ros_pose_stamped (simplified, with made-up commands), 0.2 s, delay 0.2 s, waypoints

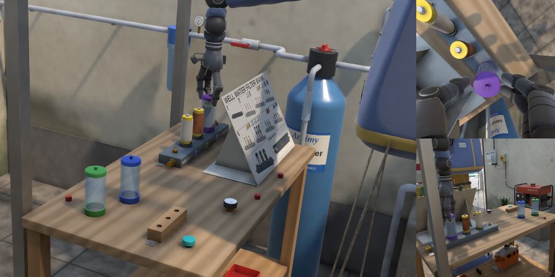R 800 -536 169, 0 0 -100, 72 -69 0, 63, tips 0 -43 176, 15 42 178, -15 43 178. Base. Camera -21 1427 798, 36 -87 -35, -91 -41 8
pose: {position: {x: 0.8002, y: -0.5357, z: 0.1685}, orientation: {x: 0.920, y: 0.393, z: -0.002, w: 0.001}}
gripper: {position: 0.0633}
thumb: {thumb_x: 0.0000, thumb_y: -0.0432, thumb_z: 0.1762}
index: {index_x: 0.0152, index_y: 0.0421, index_z: 0.1776}
middle: {middle_x: -0.0152, middle_y: 0.0432, middle_z: 0.1779}
base: {forward: 0.0000, left: 0.0000, turn_left: 0.000}

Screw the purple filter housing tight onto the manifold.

pose: {position: {x: 0.7995, y: -0.5362, z: 0.1683}, orientation: {x: 0.751, y: 0.660, z: -0.002, w: 0.000}}
gripper: {position: 0.0638}
thumb: {thumb_x: 0.0000, thumb_y: -0.0435, thumb_z: 0.1762}
index: {index_x: 0.0152, index_y: 0.0419, index_z: 0.1777}
middle: {middle_x: -0.0152, middle_y: 0.0429, middle_z: 0.1779}
base: {forward: 0.0000, left: 0.0001, turn_left: 0.000}
